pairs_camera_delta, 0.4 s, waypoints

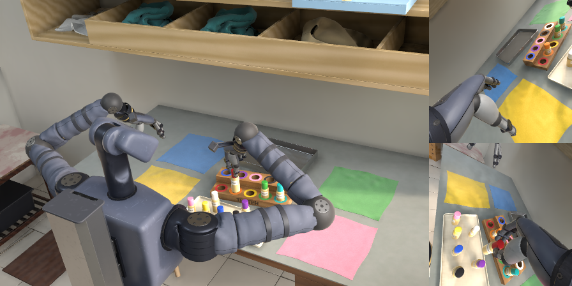R 65 95 1632, 9 85 51, -32 -46 83, 14, tips 15 31 124, 24 60 125, 5 61 125, -10 43 56, -22 42 51. L -242 -6 1805, 10 85 52, -77 39 -50, 96, tips 15 12 123, 21 -106 124, 4 -106 125, -13 -107 122, -28 -104 102. Base. Camera 1128, -10 -85 -52

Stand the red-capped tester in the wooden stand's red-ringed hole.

R: position x=-51 y=-50 z=+117 rotation rx=+0.4 ry=+0.0 rz=-0.1 grip=-14 thumb thumb_x=+1 thumb_y=+12 thumb_z=-4 index index_x=-1 index_y=-6 index_z=-2 middle middle_x=+0 middle_y=-7 middle_z=-3 ring ring_x=+0 ring_y=+0 ring_z=+0 little little_x=+0 little_y=+0 little_z=+0 | L: position x=+0 y=+0 z=+0 rotation rx=-0.1 ry=+0.0 rz=+0.0
